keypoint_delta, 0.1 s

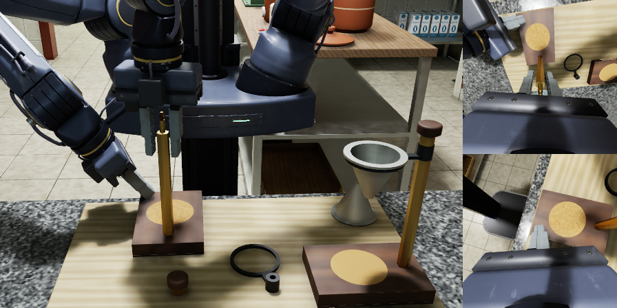R -147 440 766, 53 82 23, 40 0 -92, 0. L -96 304 657, 0 100 0, 99 0 -14, 26. Base. Camera 1271, 0 43 90, 100 -1 0

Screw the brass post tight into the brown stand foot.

R500505501498501503501501495 L501500500499500500499500499 B500500500
